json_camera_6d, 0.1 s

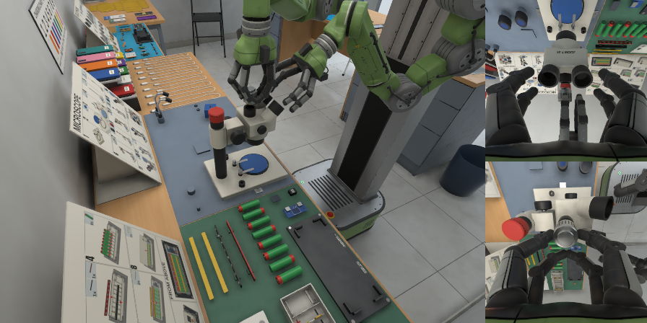R 27 -166 637, -1 72 70, 91 -29 30, 29, tips 19 -23 146, 18 22 146, -18 5 145, -18 -5 145. L 100 -185 691, -69 69 22, 42 63 -65, 98, tips 19 57 146, 18 -57 146, -18 -57 146, -18 57 146. Base. Camera 614, 0 -72 -70
{"right": {"position": [0.027, -0.166, 0.637], "rotation": [-0.418, -0.636, 0.648, 0.908, -0.289, 0.303], "gripper": 0.029, "thumb": [0.019, -0.023, 0.146], "index": [0.018, 0.022, 0.146], "middle": [-0.018, 0.005, 0.145], "ring": [-0.018, -0.005, 0.145]}, "left": {"position": [0.100, -0.185, 0.691], "rotation": [0.589, 0.358, 0.725, 0.418, 0.632, -0.652], "gripper": 0.098, "thumb": [0.019, 0.057, 0.146], "index": [0.018, -0.057, 0.146], "middle": [-0.018, -0.057, 0.146], "ring": [-0.018, 0.057, 0.146]}, "base": [0.000, 0.000, 0.000]}

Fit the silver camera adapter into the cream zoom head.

{"right": {"position": [0.028, -0.166, 0.636], "rotation": [-0.419, -0.636, 0.648, 0.908, -0.290, 0.302], "gripper": 0.014, "thumb": [0.019, 0.002, 0.135], "index": [0.017, -0.013, 0.130], "middle": [-0.018, -0.026, 0.125], "ring": [-0.018, 0.025, 0.125]}, "left": {"position": [0.088, -0.174, 0.695], "rotation": [0.587, 0.360, 0.725, 0.417, 0.633, -0.652], "gripper": 0.098, "thumb": [0.019, 0.058, 0.146], "index": [0.018, -0.056, 0.147], "middle": [-0.018, -0.056, 0.147], "ring": [-0.018, 0.056, 0.147]}, "base": [0.000, 0.000, 0.000]}
